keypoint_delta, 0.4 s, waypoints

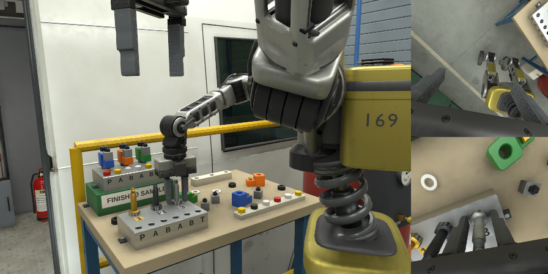R -91 329 883, 0 100 0, 91 0 42, 37. L -66 -21 442, 0 100 0, 37 0 93, 110. Base. Camera 391, 0 17 99, 100 2 0

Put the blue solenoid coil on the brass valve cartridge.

R500471500
